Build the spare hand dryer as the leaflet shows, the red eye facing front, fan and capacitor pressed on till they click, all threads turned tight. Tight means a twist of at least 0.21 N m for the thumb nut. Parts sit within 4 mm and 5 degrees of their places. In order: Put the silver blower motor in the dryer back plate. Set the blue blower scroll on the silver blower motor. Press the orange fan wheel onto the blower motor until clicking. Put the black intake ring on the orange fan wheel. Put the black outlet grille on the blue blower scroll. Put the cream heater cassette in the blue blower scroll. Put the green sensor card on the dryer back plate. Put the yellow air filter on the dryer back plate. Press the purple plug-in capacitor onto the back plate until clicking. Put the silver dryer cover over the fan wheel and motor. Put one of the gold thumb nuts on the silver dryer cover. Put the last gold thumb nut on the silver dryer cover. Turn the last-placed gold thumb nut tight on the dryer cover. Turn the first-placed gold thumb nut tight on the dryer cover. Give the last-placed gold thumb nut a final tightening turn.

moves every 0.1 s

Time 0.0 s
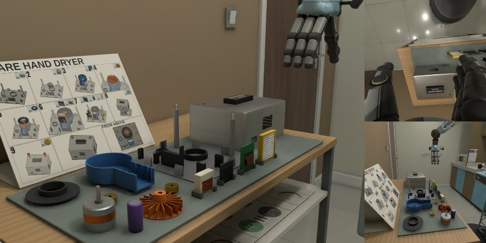C513 R591517506500600500425500433152t500408676i530590678m500590678r470590678e618391408

hold
R498500498t500503500i500497500m500497500r500497500
R494500495t500507500i500493500m500493500r500493500
R488501489500501500500t500510500i500490500m500490500r500490500
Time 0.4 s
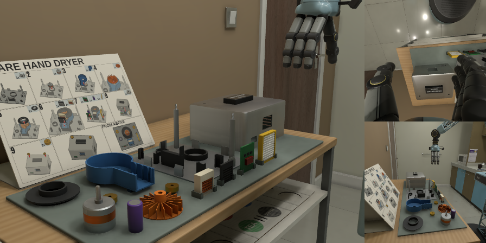C513 R590517505500600500425500433152t500411676i530586679m500586679r470586679e618391408

R481502482500502500500t500510499i500490499m500490499r500490499
R472503475500503500500t500509499i500490499m500490499r500490499
R465504470500503500500t500507500i500490500m500490500r500490500
R461507466500503500500t500507500i500490500m500490500r500490500
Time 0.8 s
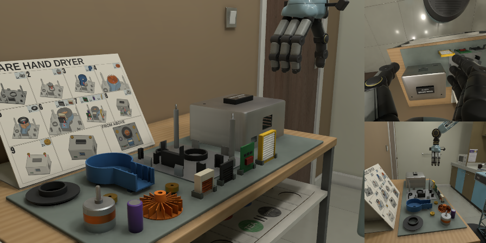C513 R576519493500600500423500437125t500423676i530571678m500571678r470571678e613388403

R460508465500503500500t500507500i500489500m500489500r500489500
R459510464500504500500t500507500i500489500m500489500r500489500
R459510464499504500500t500508499i500489500m500489500r500489500
R460511465499503501500t500508499i500489500m500489500r500489500
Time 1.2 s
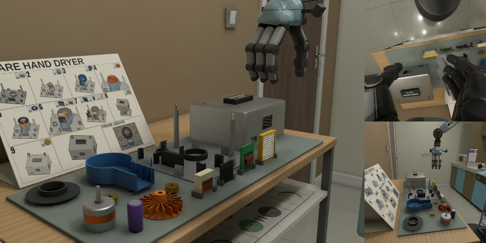C513 R559523478501600500419501441103t500432676i530558678m500558678r470558678e607387397

R460511465500503501500t500509500i500489500m500489500r500489500
R460511464500503501500t500509500i500495500m500495500r500495500
R459511464499503500500t500510500i500495500m500495500r500495500
R460511465499503500500t500511500i500496500m500496500r500496500
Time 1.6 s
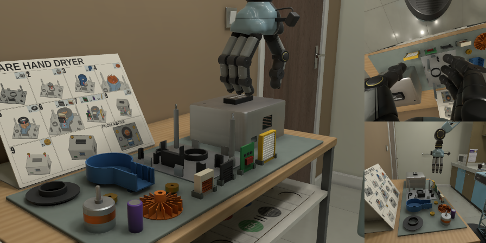C513 R543527465501600500417501445087t500440676i530550678m500550678r470550678e602386395

R460511465500503501500t500510500
R460511464500504501500t500504500i500496500m500496500r500496500
R460512465500504501500t500517498i500489499m500489499r500489499
R460514466499503501500t500502500i500499500m500499500r500499500
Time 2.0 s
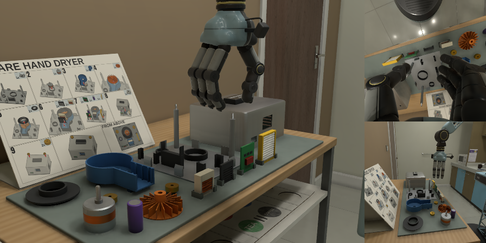C513 R524533448501600500413501450065t500454675i530542678m500542678r470542678e595387396

R460514466499503501500t500506500i500499500m500499500r500499500
R460514465500503500500t500496501i500505501m500505501r500505501
R461515465500503500500t500497500i500503500m500503500r500503500e477508510
R461515465500503501500
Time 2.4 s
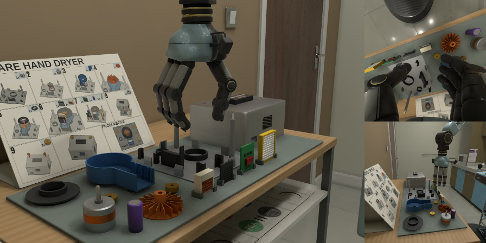C513 R507539433501600500411501454070t500452676i530546678m500546678r470546678e585390400

R461514466500504501500
R460514465500503501500
R460515465500503501500
R460515466500504501500
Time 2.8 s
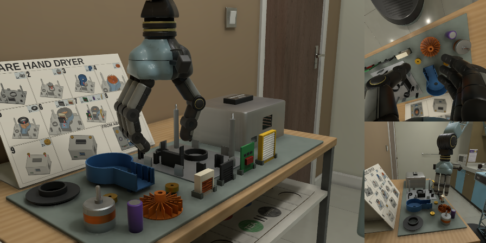C513 R492545420501600500409501459072t500451676i530546678m500546678r470546678e572395402

R461514465500503501500
R461514465500503501500
R462515466500503501500
R466515471499503500500
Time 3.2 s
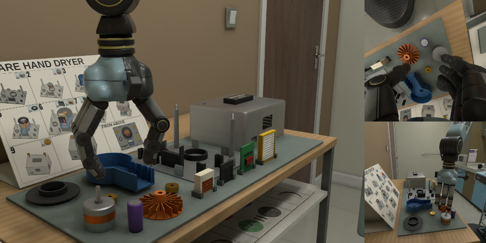C513 R473552404501600500407501464072t500451676i530546678m500546678r470546678e557401401

R473515476
R482512484500501501500
R489508490
R494504495500501501500
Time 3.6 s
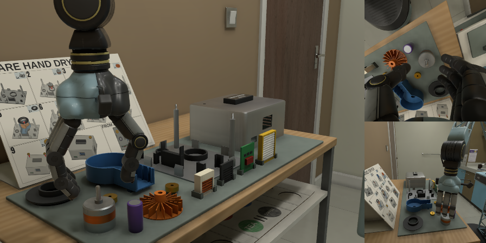C513 R465557398501600500406501465072t500451676i530546678m500546678r470546678e548406400

R498502498
hold
hold
hold
